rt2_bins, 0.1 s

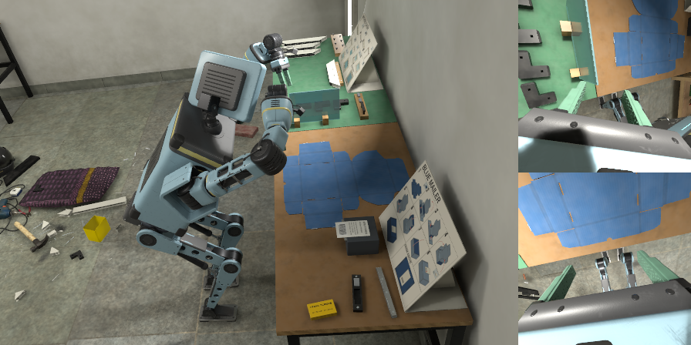R 432 13 224, 0 0 -100, 0 -100 0, 110. L 464 446 230, 22 -44 -87, -34 -87 36, 64. Base. Camera 488 -1554 1326, -9 78 -63, 99 1 -12

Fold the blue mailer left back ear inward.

0 128 128 128 128 128 128 0 137 116 127 140 128 129 134 128 128 128
